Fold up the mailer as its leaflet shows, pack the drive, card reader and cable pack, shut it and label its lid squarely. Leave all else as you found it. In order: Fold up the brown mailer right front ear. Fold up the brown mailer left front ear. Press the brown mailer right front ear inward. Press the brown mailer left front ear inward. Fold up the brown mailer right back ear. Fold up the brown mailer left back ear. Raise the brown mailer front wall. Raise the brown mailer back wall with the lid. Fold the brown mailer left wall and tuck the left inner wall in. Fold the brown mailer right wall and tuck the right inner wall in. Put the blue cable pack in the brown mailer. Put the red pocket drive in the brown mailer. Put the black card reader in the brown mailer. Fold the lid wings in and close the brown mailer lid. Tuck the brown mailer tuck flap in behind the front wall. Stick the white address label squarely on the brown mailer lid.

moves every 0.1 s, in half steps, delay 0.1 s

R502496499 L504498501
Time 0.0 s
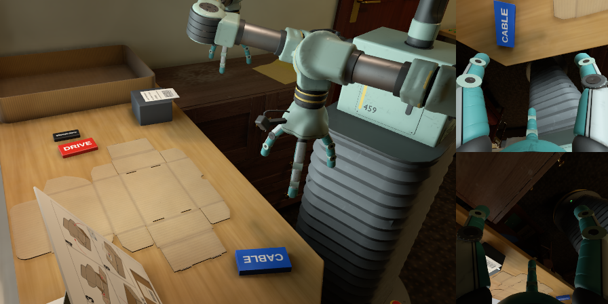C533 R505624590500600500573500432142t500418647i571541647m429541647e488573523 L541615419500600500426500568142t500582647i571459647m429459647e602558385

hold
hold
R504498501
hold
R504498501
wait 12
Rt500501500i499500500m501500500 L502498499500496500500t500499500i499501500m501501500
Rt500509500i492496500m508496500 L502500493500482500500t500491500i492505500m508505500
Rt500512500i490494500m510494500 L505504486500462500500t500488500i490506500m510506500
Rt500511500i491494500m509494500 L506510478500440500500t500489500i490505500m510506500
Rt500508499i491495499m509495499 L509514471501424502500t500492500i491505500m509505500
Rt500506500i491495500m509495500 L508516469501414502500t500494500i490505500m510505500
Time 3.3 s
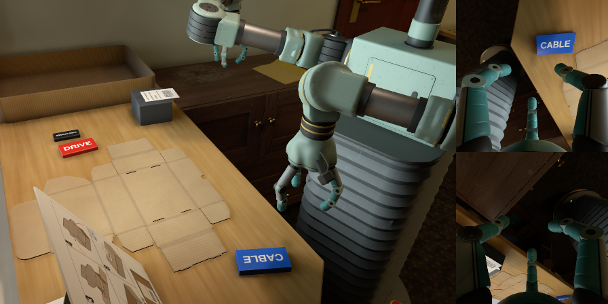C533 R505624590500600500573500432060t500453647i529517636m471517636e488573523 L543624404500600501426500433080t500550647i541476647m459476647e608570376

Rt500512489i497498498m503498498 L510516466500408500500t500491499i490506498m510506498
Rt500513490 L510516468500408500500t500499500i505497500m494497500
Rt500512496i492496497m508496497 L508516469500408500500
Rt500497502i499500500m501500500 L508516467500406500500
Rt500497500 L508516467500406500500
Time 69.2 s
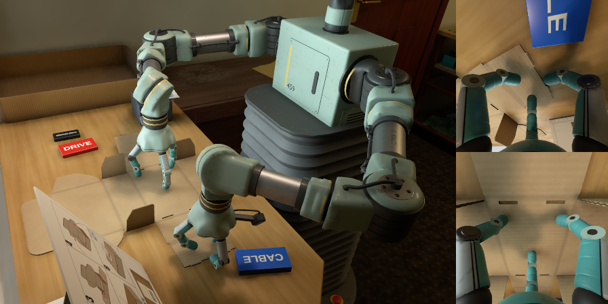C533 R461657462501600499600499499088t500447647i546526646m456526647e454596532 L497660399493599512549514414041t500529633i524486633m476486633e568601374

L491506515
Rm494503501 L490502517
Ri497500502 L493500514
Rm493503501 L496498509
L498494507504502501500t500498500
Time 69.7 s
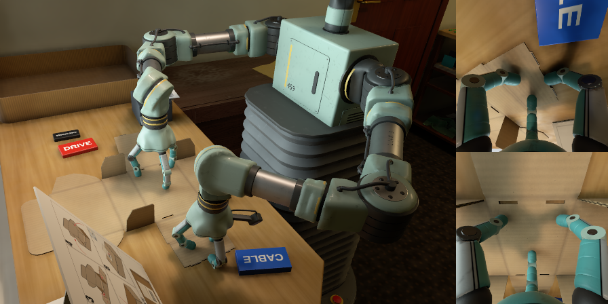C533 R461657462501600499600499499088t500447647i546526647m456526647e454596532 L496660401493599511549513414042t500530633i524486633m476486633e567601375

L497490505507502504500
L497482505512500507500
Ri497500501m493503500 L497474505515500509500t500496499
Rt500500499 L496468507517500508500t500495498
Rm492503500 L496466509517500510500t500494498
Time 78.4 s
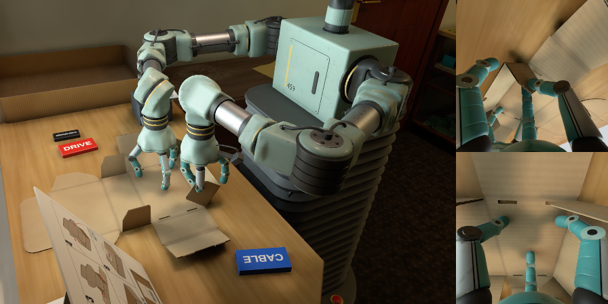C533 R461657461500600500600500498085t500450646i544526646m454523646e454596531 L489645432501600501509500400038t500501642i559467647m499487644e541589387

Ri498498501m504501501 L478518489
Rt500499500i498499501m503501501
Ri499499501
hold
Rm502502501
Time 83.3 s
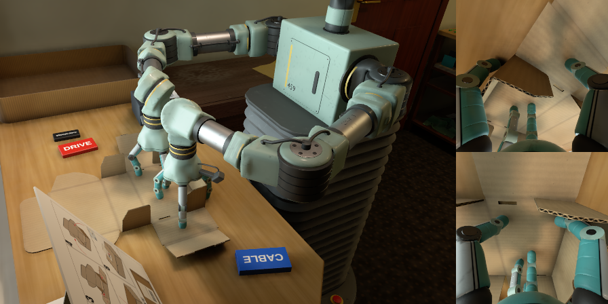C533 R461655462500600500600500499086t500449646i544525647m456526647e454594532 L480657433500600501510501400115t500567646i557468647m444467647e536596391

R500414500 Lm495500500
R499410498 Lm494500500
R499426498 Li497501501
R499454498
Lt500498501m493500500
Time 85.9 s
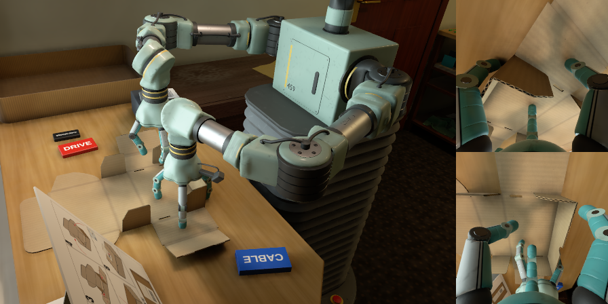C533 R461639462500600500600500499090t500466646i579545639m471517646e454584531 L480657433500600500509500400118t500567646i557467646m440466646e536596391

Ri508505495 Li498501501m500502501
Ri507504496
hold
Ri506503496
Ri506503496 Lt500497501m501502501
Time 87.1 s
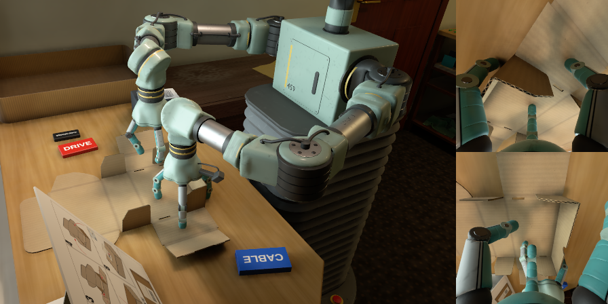C533 R456639462501600501599499489103t500466646i596556628m471517646e454584531 L480657433500600500510500400119t500567647i559467647m441466646e536596391

R396492497509566494500 Lt500495500i493503501m507504501
R392496498509568494500 Lt500494500i492504501m509505501
R392508498509568494500
R402526499507562494500
R432550502505544497500
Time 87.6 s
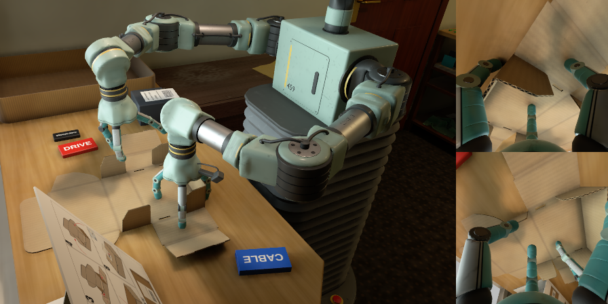C533 R436639461507600505584496447103t500466646i596556628m471517646e457583523 L480657433500600500510500401115t500566647i554469647m442465646e536596391

R461562502
R484550502 Lt500495501i498501500m507505502
Lt500497501i500499500m505504502
Lt500498501i501499500m503503502
R500502500 Lt500499500i502498500
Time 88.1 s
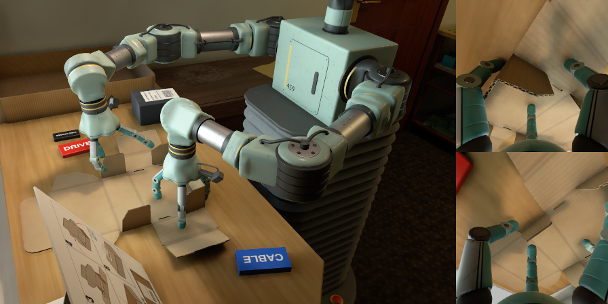C533 R430647462509599506576496435103t500466646i596556628m471517646e458588520 L480657433500600500510500401114t500566647i554469647m443466646e536596391

Lm502502501
Li501499500
Lt500500501m501502501
hold
Lm501501501
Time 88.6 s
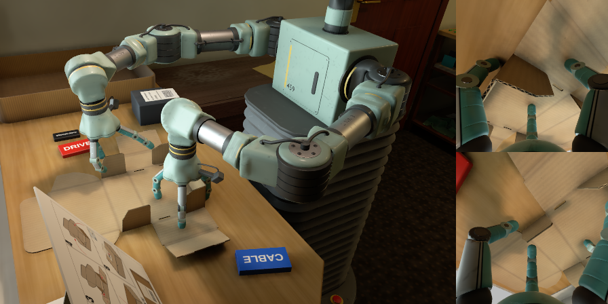C533 R430647462509599505576497435103t500466646i596556628m471517646e458588520 L480657433499600500510500400117t500566646i558467647m442466646e536596391

R502500499
Li500499500
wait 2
Rt500515501m511494501
Rt500514502m513493499
Rt500515501m513492498
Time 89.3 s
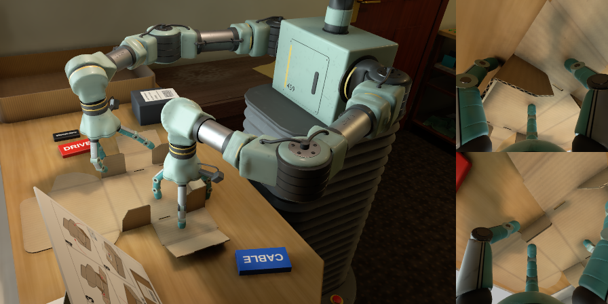C533 R430648462509599505576497435091t500476648i596556628m477513647e458588520 L480657433499600500510500400118t500566646i559466646m442466646e536596391

Rt500519497m515491496
Rm514492496
Rm514492495
Rt500505499m514492494
Rt500507497m514491492
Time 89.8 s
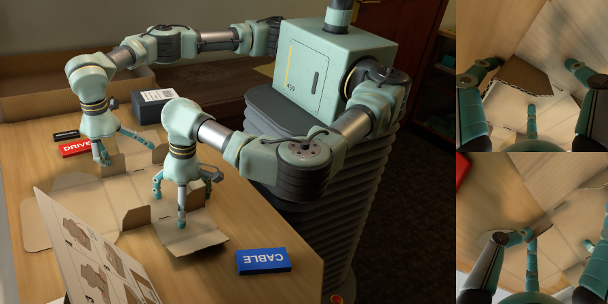C533 R430648462509599505576497435069t500492646i596556628m492505644e458588520 L480657433499600500510500400118t500566646i559466646m442466646e536596391

Rt500510495
Rt500513493m513492492
Rt500516491
Rt500517489
Rt500518489
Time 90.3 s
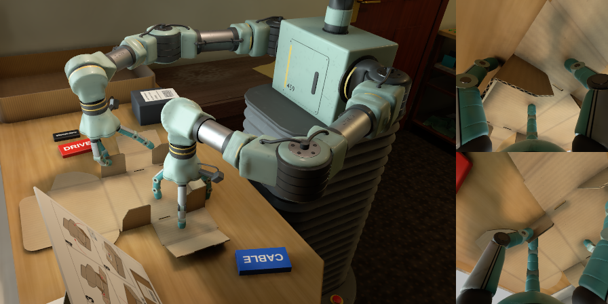C533 R429647461509599505576497435067t500495645i596556628m494507644e458588520 L480657433499600500510500400118t500566646i559466646m442466646e536596391

hold
hold
hold
R508496500
R515490502
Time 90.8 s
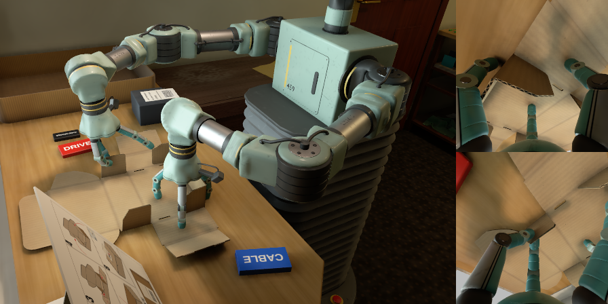C533 R430647461509599505576497435067t500497645i596556628m494508644e458588520 L480657433499600500510500400118t500566646i559466646m442466646e536596391

R522486506
R528482511
R535482515
R541482520
R545486523
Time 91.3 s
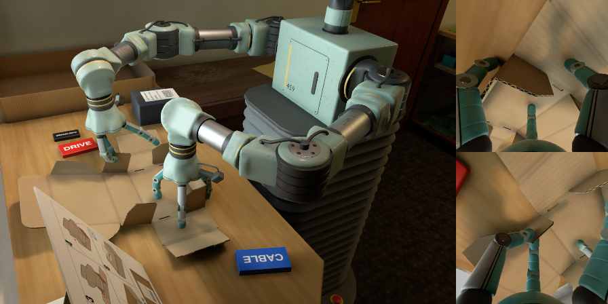C533 R434644463508600505576497435067t500497645i596556628m494508645e456587525 L480657433499600500509500400118t500566647i560466646m443466646e536596391

R548490524
R550496526500500500500
R550504526498500501500
R548512526
R546518525499500502500
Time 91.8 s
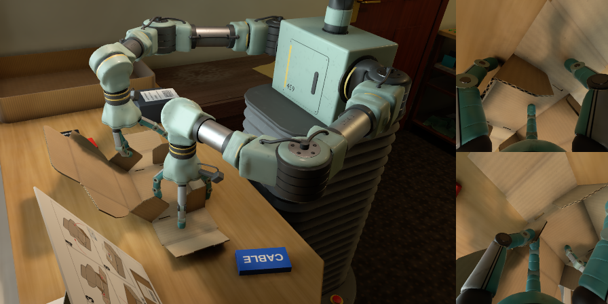C533 R444644469507600504576497435067t500498644i596556628m494509645e453588534 L480657433499600500509500400118t500566646i560466646m443466646e536596391

R541522522499500502500
R536524519499500502500
R529522517497500505500
R524520512496500507500
R517516510493500512500
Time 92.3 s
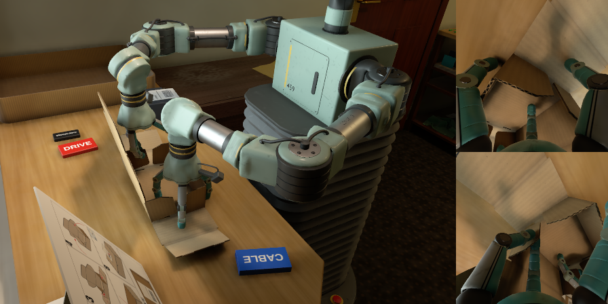C533 R449647472503600502576499435067t500498644i596556628m495510645e452592540 L480657433499600500509500400118t500566647i560466646m443466646e536596391

R514512505491500515500
R507506504490500517500
R507504502490500517500
R504502501492500517500e499518519
R504502501493500514500
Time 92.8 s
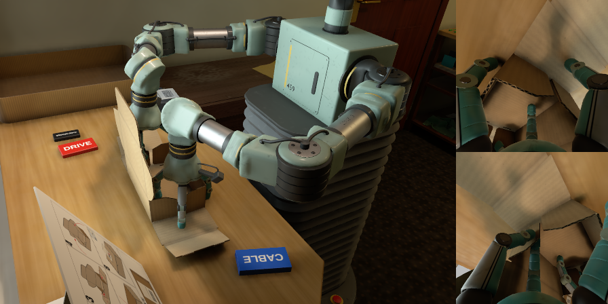C533 R450648472492600495575503434067t500498644i596556628m495510645e452594545 L480657433499600500509500400118t500566647i560466646m443466646e536596391

R504502501494500510500
hold
hold
hold
hold
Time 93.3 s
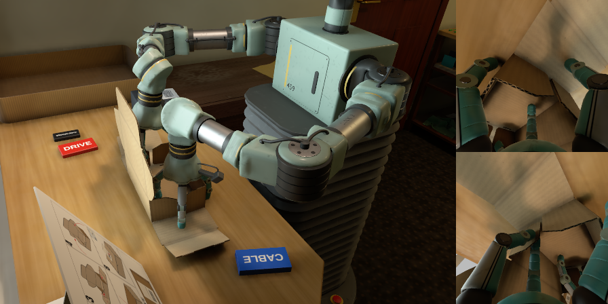C533 R450648472487599492575505434067t500498644i596556628m495510645e451595546 L480657433499600500509500400119t500566647i560466646m443466646e536596391

L506518500m500501501
L508508500t500501500i499500501m499501501
L511496503t500503500i500499501m498500501
L514478505t500504500i501499501m497499501
L514448507i501499500
Rt500496501i502501498 L512412507m499499500
Rt500493502i504502497 L510386506
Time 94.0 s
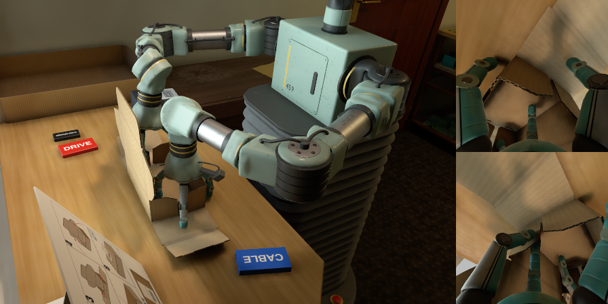C533 R450649472488599493575505434067t500499644i596556628m495511645e451595546 L481653433501600501509501400124t500570647i561465647m439465647e536592390

Rt500491502i505502496 L507378504
Rt500496501i504502496 L505406503
Rt500504498i500499500
Rt500514494i496498504
hold
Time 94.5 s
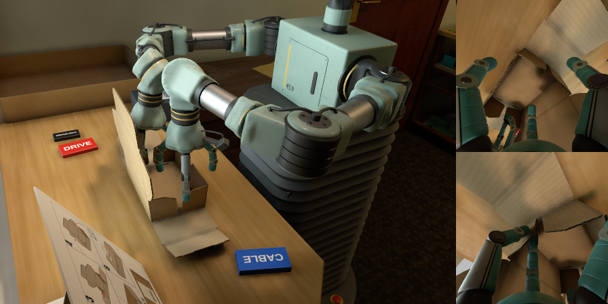C533 R450649472487599493575505434072t500488647i601558623m500502641e451595546 L482635434502600501509501400125t500570647i561465647m439465647e537581391

hold
Rt500511496i499500501
Rt500515494
Rt500519492i500501500
Rt500522488
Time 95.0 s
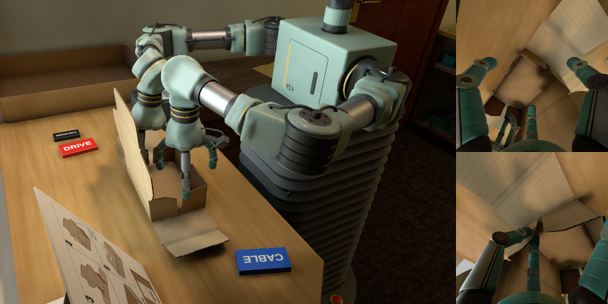C533 R450649472488599493575505434069t500492647i599557626m499506642e451595546 L482635434502600501509501400125t500570647i561465647m439465647e536581391

Rt500523485i497500502 L504496501
Rt500521485i495498505
hold
hold
hold
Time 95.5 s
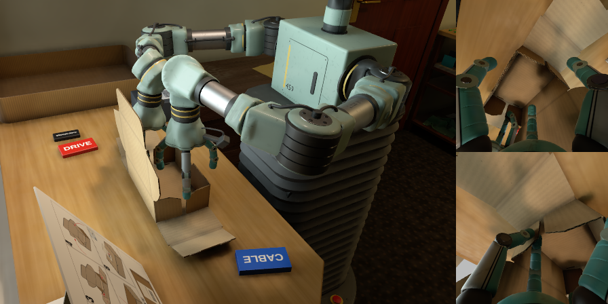C533 R450649472488599493575505434069t500497645i598558626m500510642e451595546 L482635434502600501509501400125t500570647i561465647m439465647e537581391

hold
L506500490500496500500t500491500i493504500m507504500
L511500478502492501500t500487500i489506500m510506500
L517500464502488501500i489506500m510506500
L521498455505484503500t500494500i489506500m510506500
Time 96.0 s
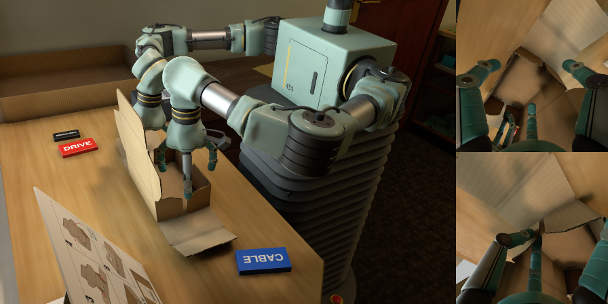C533 R450649472488599493575504434069t500497645i598558626m500510642e451595546 L483635431502600502513502401104t500559647i552470647m447470647e539582389

L522498451505482503500t500497500i489506500m511506500
L523500448505482503500t500497500i489506500m511506500
L523500448505482503500t500494500i490506497m510506498
L523500448505482503500t500492500i490506493m510506494
L523500448505482503500t500491500i490506489m510506490
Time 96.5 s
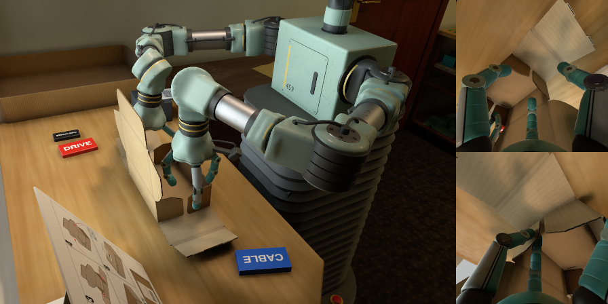C533 R450649472488599493575504434069t500497645i598558626m500510642e451595546 L488635421499600506524506403076t500552647i536479644m462479645e548584382

L525500448505482503500t500490498i489506489m511506488
L525498448505482503500t500488492i492505492m509505491
L523498448505482503500t500488489i497502496m504502495
L523498448505482503500t500488489i498502499m503502499
L523500448505482503500t500490495i497502499m504502499
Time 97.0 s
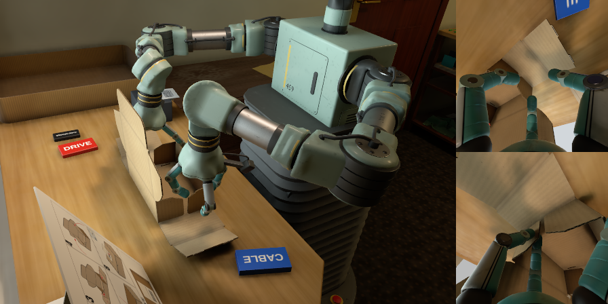C533 R450649472488599493575504434069t500497645i598558626m500510642e451595546 L492635411496600509536510407047t500534636i526485633m474485633e558586377

L523500448505482503500t500490500i487507494m513507494
L523500448505482503500t500503502i499500500m501500500
L521498453504484501500t500502497
L519498462502486501500t500502497m494497503
L512498476502490501500t500498497
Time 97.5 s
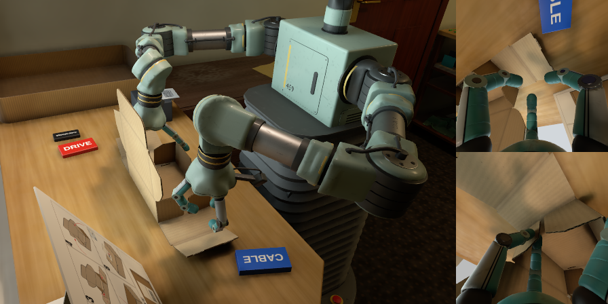C533 R451649472488599493575504434069t500497645i598558626m500511642e451595546 L496636401494599512546513412040t500530633i523486632m477486632e566587374

Lt500495498i492505495m508505495
Lt500500499i501500500m499500500
Lt500499500m498499501
Lt500501501
hold
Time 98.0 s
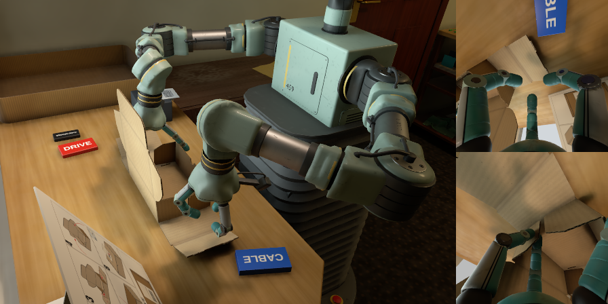C533 R451649472488599493575504434069t500497645i598558626m500511642e451595546 L497636399493599512549514414039t500528632i524487632m476487632e568587373

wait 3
L501496504
hold
hold
R501500502500500500500 L506532500
R501500502502500499500 L512570499
R501500502501500498500 L514600496500498500500
R501500502501500498500 L512608497
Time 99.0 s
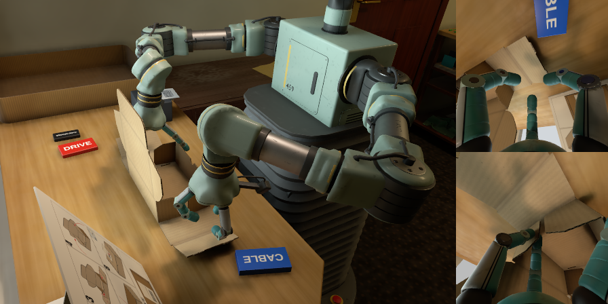C533 R450649472489599494575504434069t500497645i598558626m500511642e451595546 L498642399493599512549514414040t500528633i524486632m476486633e570592373

R501498502501498498500 L507596502
R501498502501498498500 L501576510503500503500
L493548519507500504500
L487524528512500507500
L484508533515500509500
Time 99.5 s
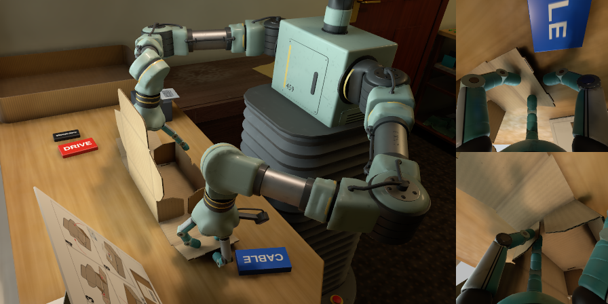C533 R450649472490599495576504435068t500497645i597557627m500511642e451595546 L498658400492599515549517415040t500528633i525486632m476486633e571601374

L481500538515500510500t500499499
L483496538512500507500
L484492531510500506500
L488482526507500504500
L490472523507500504500
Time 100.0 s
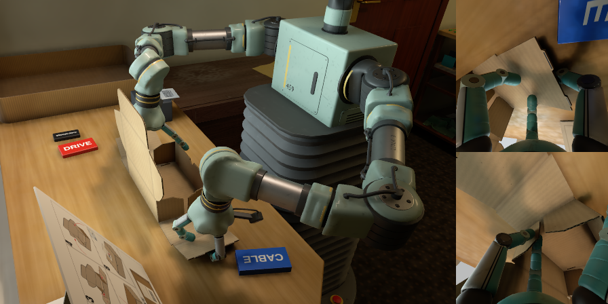C533 R450649472490599495576504435068t500497645i597557627m500511642e452595546 L494659407487596523548527416040t500528632i525486632m476486633e570604374

L489462522
L489456522505500503500
L488450526505500503500
L487446528505500503500
L486442533505500505500
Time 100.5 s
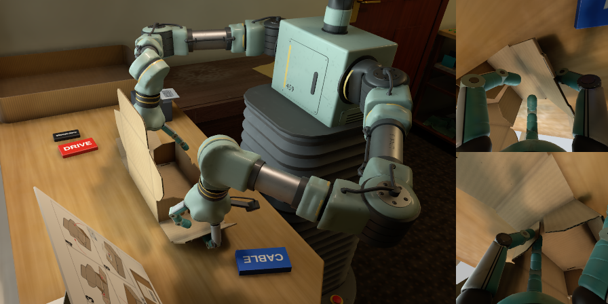C533 R450649472490599495576504435068t500497645i597557627m500511642e451595546 L492651411485595527548531418041t500529633i525486632m476486633e567602375

L483442538505500505500t500499500
L482446542
L479448547
L476454550t500498500
L475460552
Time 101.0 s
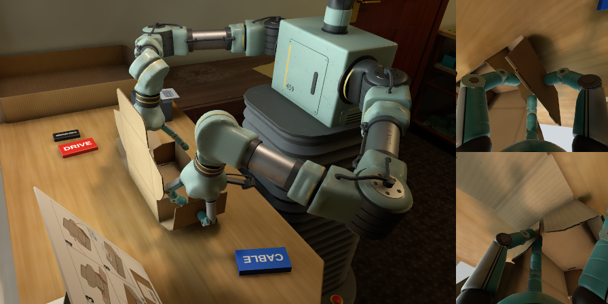C533 R450649472490599495576504435068t500497645i597557627m500511642e451595546 L488641418483594529547534418041t500530633i525486632m476486633e562598376

L475468552499500498500
L477476552497500497500
L476484550t500498500
L479488545495500497500
L486494533
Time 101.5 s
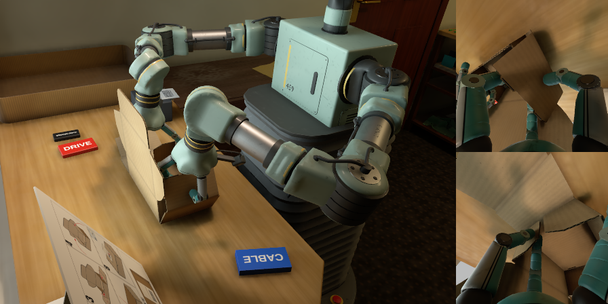C533 R450649472490599495576504435068t500497645i597557627m500511642e451595546 L483636428484595528547532418040t500528633i525486632m476486633e552595380

Lt500499500
L498498509
Lt500501500
hold
hold
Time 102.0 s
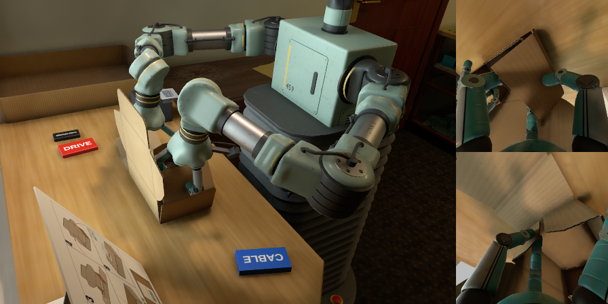C533 R450649472490599495576504435068t500497645i597557627m500511642e451595546 L481635430485595527548531418040t500527632i525486632m476486633e550595381

hold
L487486528498500501500t500507503i507496505m493496505
L473478553496500499500t500514511i511493512m488493512
L467486563493500496500t500518511i511493511
L470502558492500494500t500512507
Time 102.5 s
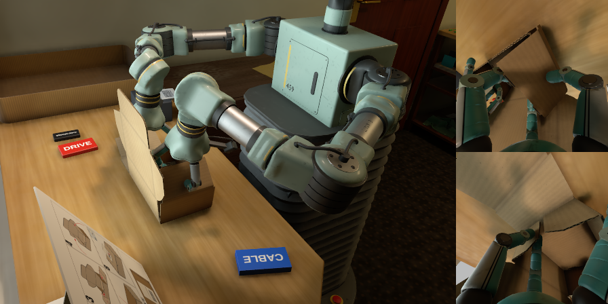C533 R450649472490599495576504435068t500497645i597557627m500511642e451595546 L478633436485596525548529417064t500540641i534480642m465480643e544593385

L476516544493500496500i502499502
L484524533493500498500t500496498
L491524521t500492496
L497518511t500492497
L503496497t500495499
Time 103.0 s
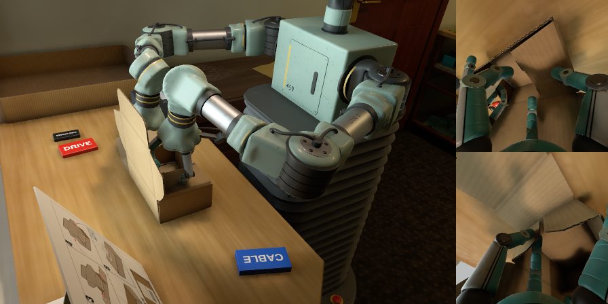C533 R450649472490599495576504435068t500497645i597557627m500511642e452595546 L475637442488597520549523416067t500540640i536479644m463479645e537592390

L512474484t500497501
L528460457t500498502
L543456428t500500503
L559460402502500501500t500501503
L569466384505500503500t500502502
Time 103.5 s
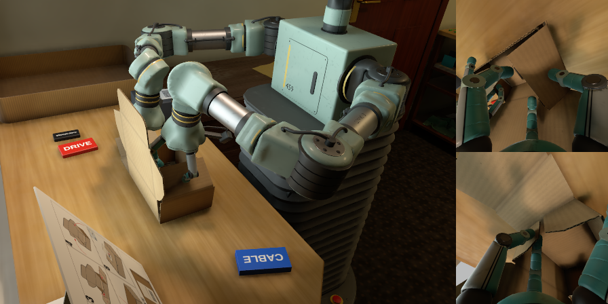C533 R450649472490599494576504435068t500497645i597557627m500511642e451595546 L480631433488597521548524416066t500539642i536479644m463479645e545589384

L576468372509500504500t500502502
L578470367514500507500t500503501
L575482377520500511500
L565502394524500514500
L544534430527500516500
